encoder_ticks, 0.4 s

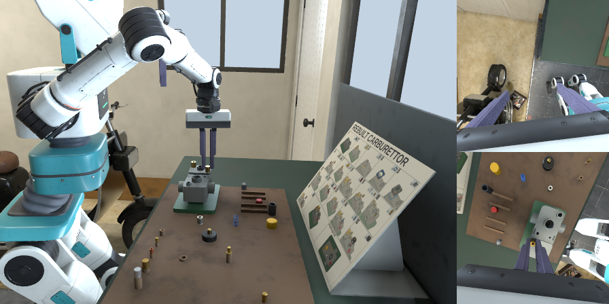R joints 129 23 -128 100 -56 68 153, 447 -118 120, 0 0 -100, -100 8 0, 14. L joints 169 66 -136 98 -59 115 -153, 336 414 318, 0 0 -100, 0 -100 0, 128. Torso joints 300. Base. Camera 293 -1062 455, 21 93 -29, 98 -22 2
3521,2314,596,3189,1416,2823,3784,14,3974,2796,498,3161,1377,3359,303,128,300,0,0,2048

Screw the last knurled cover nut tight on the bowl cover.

3523,2312,594,3189,1418,2821,3806,29,3975,2796,498,3161,1377,3359,303,128,300,0,0,2048
